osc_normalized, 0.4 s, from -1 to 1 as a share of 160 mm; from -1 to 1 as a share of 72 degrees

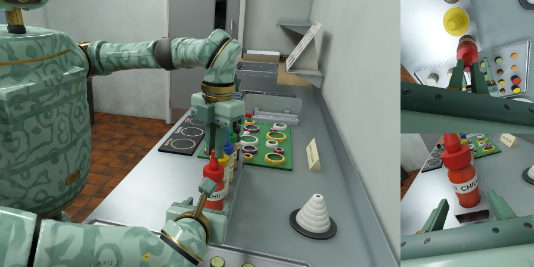R 554 -76 985, 0 95 -31, 100 0 -1, 72. L 553 -19 1096, 0 0 -100, 87 -50 0, 15. Base. Camera 666 -598 1387, -23 89 -39, 97 26 2

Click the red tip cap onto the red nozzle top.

[0.000, 0.000, 0.000, 0.000, 0.000, 0.000, -0.31, -0.001, -0.001, -0.037, 0.000, 0.000, 0.000, 0.88, 0.000, 0.000, 0.000]
